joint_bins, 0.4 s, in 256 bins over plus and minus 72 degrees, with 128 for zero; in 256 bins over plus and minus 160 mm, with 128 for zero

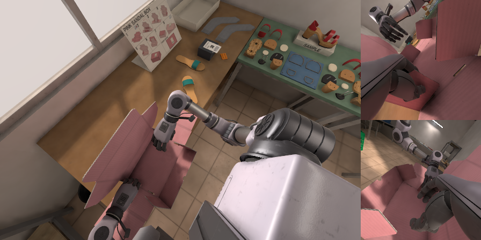R joints 1 16 113 -111 105 114, 311 -113 967, -9 21 -97, -3 98 21, 47, tips 15 16 124, 23 79 126, 5 78 126, -14 78 122, -35 79 109. L joints -13 20 105 -111 74 86, 338 137 867, 26 -22 -94, -2 97 -23, 0, tips 13 -45 122, 21 -58 126, 5 -55 127, -11 -54 122, -30 -55 109. Torso joints 503. Base. Camera 191 -46 1590, 20 -30 -93, -83 -56 0

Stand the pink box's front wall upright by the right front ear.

119 140 133 139 128 132 92 128 129 127 128 123 127 128 127 127 128 126 128 129 126 128 128 128 128 128 128 128 0 128 128 128 128 128 128 128 128 128 127 127 128 128 128 128 128 128 128 128
